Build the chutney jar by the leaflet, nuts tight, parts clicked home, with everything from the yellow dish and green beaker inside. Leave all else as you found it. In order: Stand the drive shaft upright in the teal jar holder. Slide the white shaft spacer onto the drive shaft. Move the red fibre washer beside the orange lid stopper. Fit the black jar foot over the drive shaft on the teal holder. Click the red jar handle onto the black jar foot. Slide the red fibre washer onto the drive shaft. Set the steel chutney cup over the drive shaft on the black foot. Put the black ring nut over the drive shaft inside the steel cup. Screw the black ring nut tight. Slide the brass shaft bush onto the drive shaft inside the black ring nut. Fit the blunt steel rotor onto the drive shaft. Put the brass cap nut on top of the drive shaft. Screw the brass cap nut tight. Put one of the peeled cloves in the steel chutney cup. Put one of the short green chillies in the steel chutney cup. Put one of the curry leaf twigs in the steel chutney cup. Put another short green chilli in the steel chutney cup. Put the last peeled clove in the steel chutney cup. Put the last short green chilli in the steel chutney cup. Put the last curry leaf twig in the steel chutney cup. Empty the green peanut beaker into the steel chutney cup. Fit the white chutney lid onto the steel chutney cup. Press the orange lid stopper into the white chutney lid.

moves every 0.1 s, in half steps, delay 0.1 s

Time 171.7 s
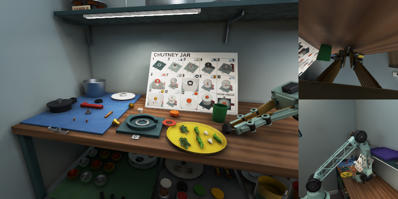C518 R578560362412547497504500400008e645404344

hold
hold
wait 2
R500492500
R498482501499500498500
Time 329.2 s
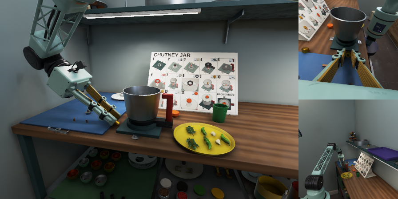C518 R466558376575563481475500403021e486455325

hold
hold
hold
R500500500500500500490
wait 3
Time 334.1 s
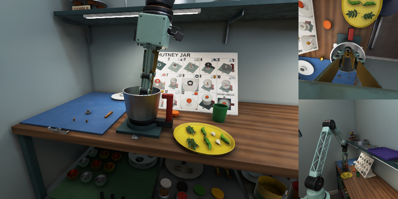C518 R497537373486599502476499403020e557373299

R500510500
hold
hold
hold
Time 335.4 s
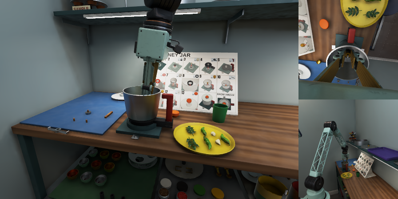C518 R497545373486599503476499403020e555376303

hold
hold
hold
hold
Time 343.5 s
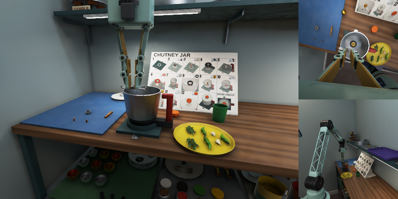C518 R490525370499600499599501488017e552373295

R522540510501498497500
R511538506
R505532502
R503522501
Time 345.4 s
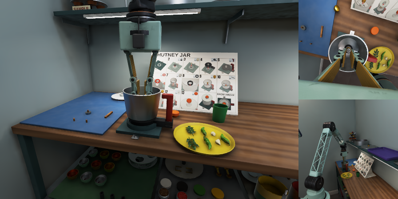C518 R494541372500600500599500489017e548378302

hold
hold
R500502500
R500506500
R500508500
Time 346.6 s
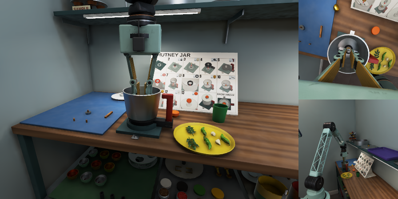C518 R494542372500600500599500489017e548378303

hold
hold
hold
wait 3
R500488500
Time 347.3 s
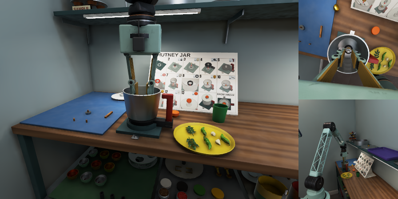C518 R494542372500600500599500489028e548378303

R500472500
R500448500
R499434503500496500510
R498432510501490502500
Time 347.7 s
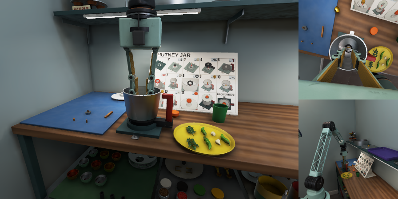C518 R494536372500600500599500489028e550376300

R496442517503486501500
R495458524502478499500
R492470532503472501500
R492480538504466500500
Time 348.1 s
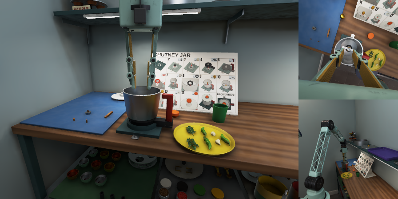C518 R493523376499600502600501503038e554373296

R491484541505464502500
R489488541505464502500
R492490542507462501500
R491488541509462501500
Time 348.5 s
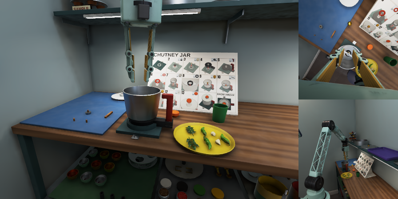C518 R491519385497600504595502530038e553374300

R490490539509464501500
R491496536506464500500
R491504536508464499500
R492514534509464501500
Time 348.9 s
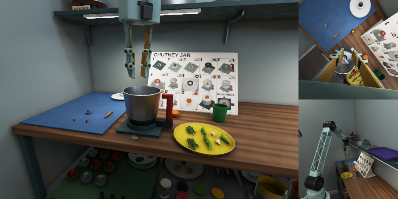C518 R489518393496600507583499556038e552376303

R493520529509464501500
R495528528508464499500
R494534526508464499500
R496536526510464498500
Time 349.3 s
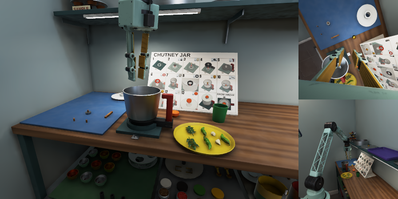C518 R488522399494599510567496574038e551379306

R495536524510464498500
R493534525510464498500
R496534526508464499500
R495534524508464499500
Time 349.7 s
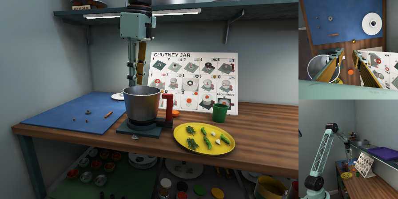C518 R487530405492599515541490591038e549383311

R493534525509464496500
R493534525509464496500
R495536524509464496500
R496536526510464498500
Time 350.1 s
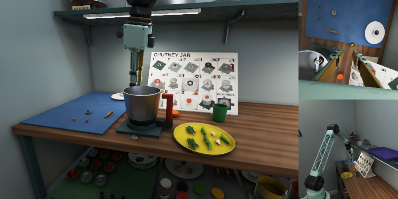C518 R485538410491598518514484598038e547387316

R493532525512464497500
R495532524509468496500
R495530519507472497500
R496528517506478500500
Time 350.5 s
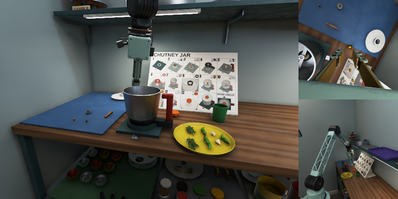C518 R484545416488597521488478597038e545391320

R497526512506486500500
R498524510
R497516503
R500506500500500500500
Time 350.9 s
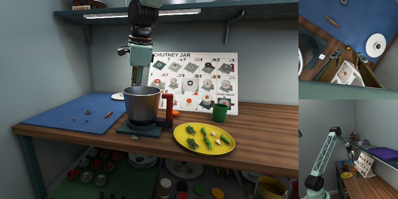C518 R483551418487597522479475595038e544393323

hold
hold
hold
hold
R497508503
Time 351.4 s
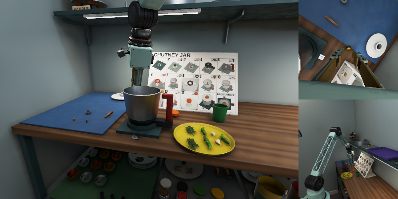C518 R483551418487597522479475595038e544394323

R494518507
R492528508
R494530507
R496524506
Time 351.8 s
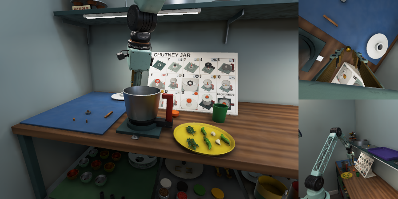C518 R482555419487597522479476595038e542396325

R497514503
hold
R500502500
hold
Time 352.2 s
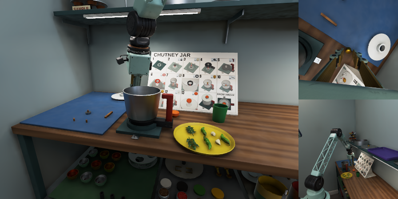C518 R482558420487597522479475595038e541398327

R500500500500500500478
hold
hold
hold
hold
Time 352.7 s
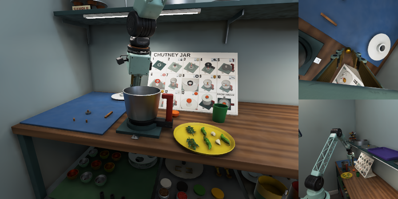C518 R482558420487597522479475595027e541398327

hold
hold
hold
R500490500
R501478497502498499500
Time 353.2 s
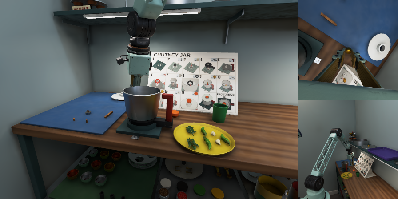C518 R482558420487597522479475595024e541398327

R503460488503492497500
R503448477503486492500
R504440464503478488500
R503440455506470484500
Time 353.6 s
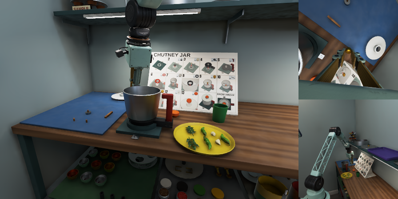C518 R482549416489596524471474592024e543393322

R504440448507468482500
R505440446506468482500
R504440448506466482500
R504440448505466481500
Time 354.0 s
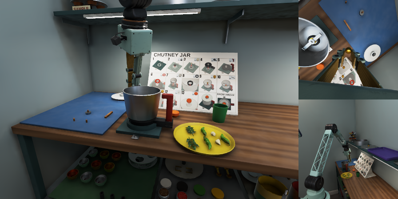C518 R484534404494596528443473578024e545381306

R504440448503468481500
R504440448502468480500
R507440449502468480500
R506444448502468480500
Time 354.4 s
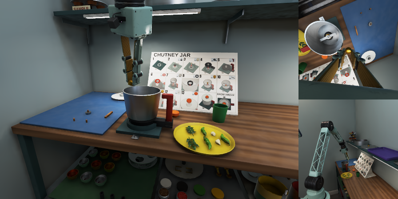C518 R484523394499595531425479563024e548375296

R511456448503468481500
R517472447503468481500
R528498449502468480500
R536520450502470480500
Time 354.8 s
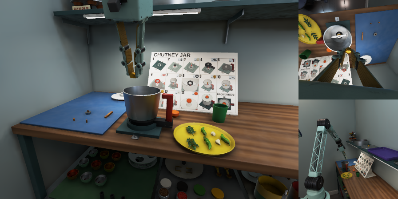C518 R488515383504594535410489541024e551369285

R532538458501476482500
R525548468499482487500
R516556480498490490500
R508556492498496494500
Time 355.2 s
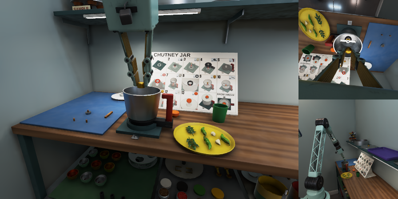C518 R494524375508592537403499525024e551367281

R501548497497498499500
R500540500
R500526500
R500514500
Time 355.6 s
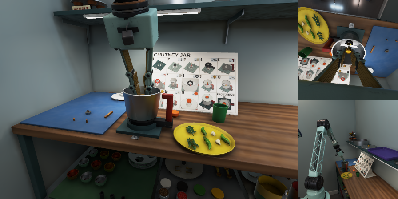C518 R494533374509593536403500524024e546371285

R500506500
hold
hold
hold
hold
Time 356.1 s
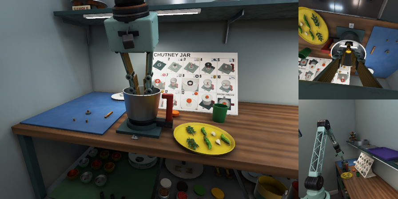C518 R494535374509593536403500524024e546371286

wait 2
R500504500
R502510499
R502512499
R500508500
R500504500
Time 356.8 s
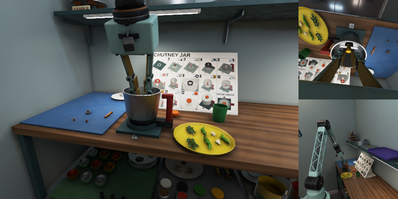C518 R494537374509593537403500524024e545372287

hold
hold
hold
R500502500
R500506500
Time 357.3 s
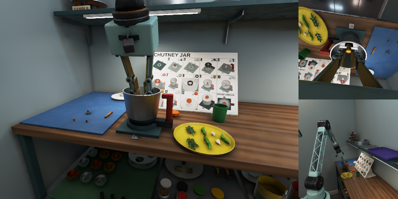C518 R494537374509593536403500524024e545372287

hold
hold
R500504500500500500510
R500504500500500500509
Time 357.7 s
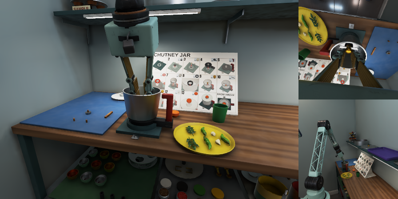C518 R494537374509593536403500524024e544372287

hold
hold
hold
R500498500496500500500
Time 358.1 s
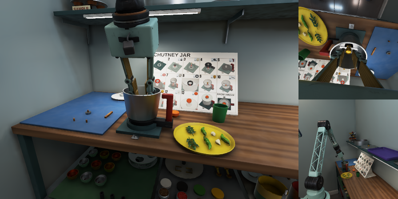C518 R494538374509593536403500524034e544372288

R501498502488500503500
R503500501478500505500
R503500501473500507500
R498500501471500508500
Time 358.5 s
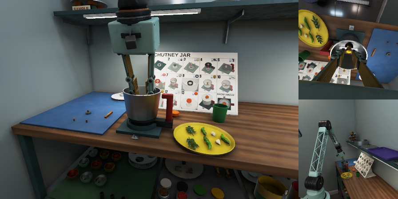C518 R495538374507596526403500524034e546373290

R498500501469500509500
R498502501469500509500
R500502500474500506500
R497504499484500504500
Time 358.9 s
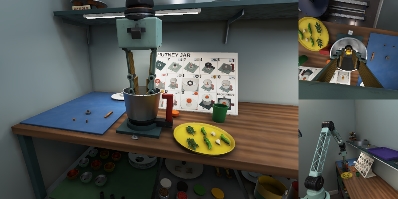C518 R495538374501600506403500524034e549376298

R500504500493500503500
R500502500
hold
hold
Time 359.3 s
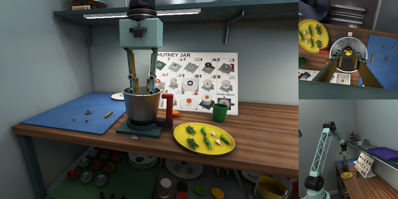C518 R495538374500600500403500524034e549377302

hold
R500500500500500500482
hold
hold
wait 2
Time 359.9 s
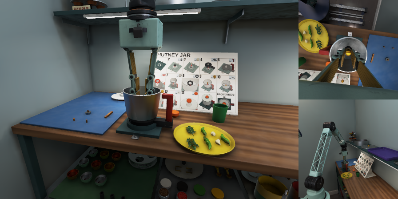C518 R494538374500600500403500524025e549377302

hold
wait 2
R500500500500534500500
R500500500500568500500
R500500500500580500500
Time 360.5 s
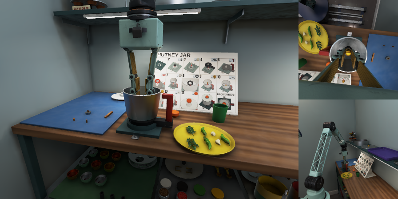C518 R494538374500600500406500533024e549377302

R500500500500580500500
R500500500500582500500
R500500500500582500500
R500500500500580500500
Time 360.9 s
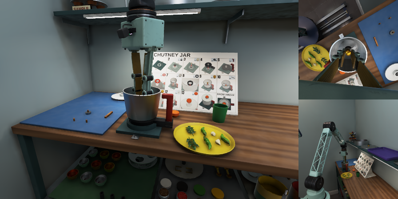C518 R494538374500600500442500582024e549377302

R500500500500580500500
R500500500501580502500
R500500500501580502500
R500500500500582500500
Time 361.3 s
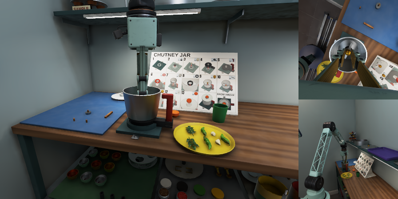C518 R494538374500600501507499600024e549377302

R501500502500582500500
R500500500500580500500
R500500500500580500500
R500500500500580500500
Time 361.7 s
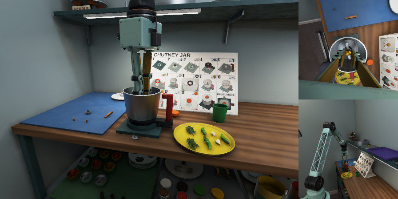C518 R494538374500600500558500582024e549377302

R501500502500580500500
R501500502501580502500
R501500502500582500500
R501500502500582500500
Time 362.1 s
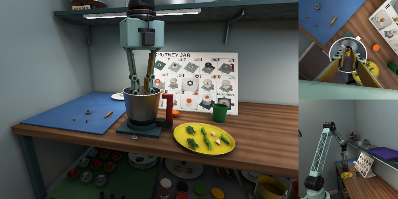C518 R494538374500600500594500534024e549377302

R500500500500580500500
R500500500501580502500
R500500500500580500500
R500500500500582500500
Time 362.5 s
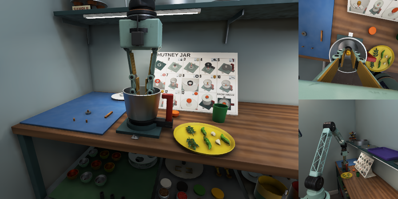C518 R494538374500600500596500473024e549377302

R500500500500582500500
R500500500500580500500
R500500500500580500500
R500500500500580500500
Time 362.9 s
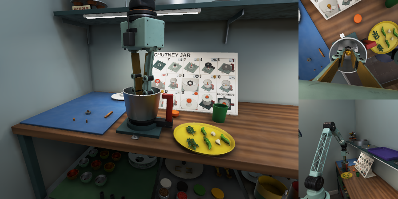C518 R494538374500600500557500418024e549378302

R500500500503580501500
R500500500503580501500
R500500500500580500500
R499500503500580500500
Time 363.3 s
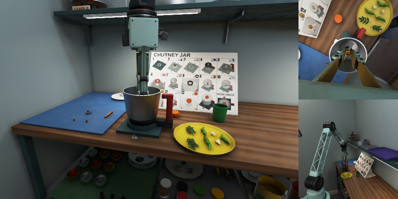C518 R494538374500600500500500400024e549377302

R501500502500582500500
R500500500502582499500
R500500500502570499500
R500500500502540499500
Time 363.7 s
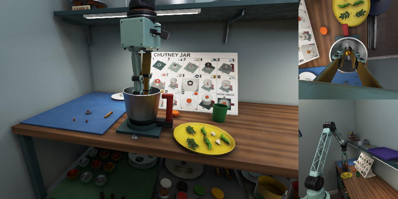C518 R494538374500600500448500415024e549378302

hold
hold
R501500502500500500510
R501500502500500500506
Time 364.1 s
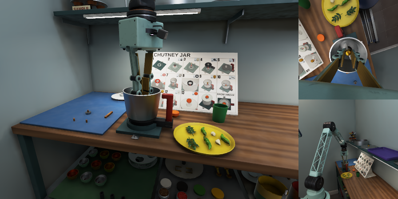C518 R494538374500600500434500425024e549378302

hold
hold
R500500500502498499500
R499500498502476499500
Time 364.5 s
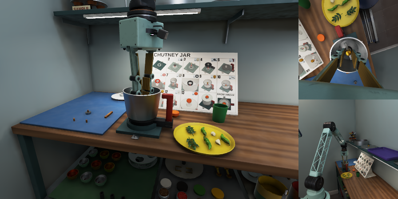C518 R495539374500600500434500425031e549378302

R499500498500444500500
R500500500500424500500
R501500502500420500500
R500500500500420500500
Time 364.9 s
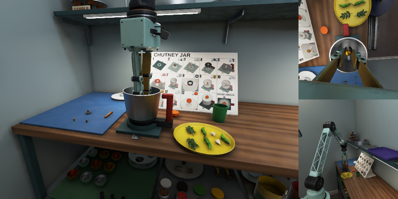C518 R494539374500600500464500407030e549377302

R500500500500420500500
R500500500500422500500
R500500500500422500500
R500500500500420500500
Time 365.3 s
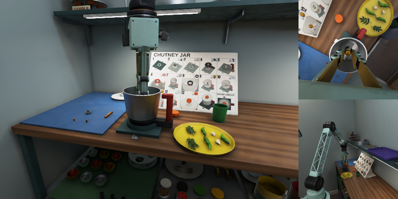C518 R494538374500600500524500403030e549377302

R500500500500420500500
R500500500500422500500
R500500500500422500500
R500500500500420500500
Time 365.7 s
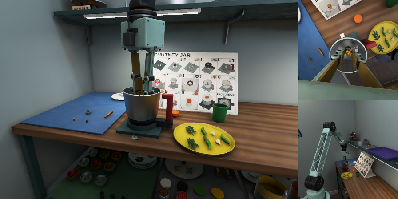C518 R494539374500600500579500439030e549377302

R500500500502420499500
R500500500502422499500
R500500500500422500500
R500500500500420500500
